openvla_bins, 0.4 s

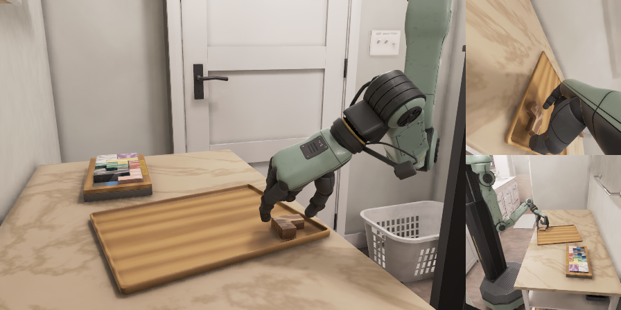R 102 104 692, -13 74 66, -97 5 -25, 43, tips 19 14 149, 19 99 150, 8 52 89, -14 48 80. Base. Camera 316, -1 -97 -25

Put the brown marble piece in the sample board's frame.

118 130 125 128 128 128 96 128 128 128 128 128 128 128 128 128 128 128 128 128 128 128
